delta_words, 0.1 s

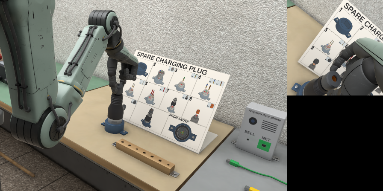R -50 327 914, 0 100 0, 57 0 82, 23, tips 12 26 149, 29 83 150, 8 54 84, -13 51 74. Camera 504, 4 36 93, 99 -12 0

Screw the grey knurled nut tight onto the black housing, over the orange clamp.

R right 0 close 14t486510500i514490500m500500499r500500499
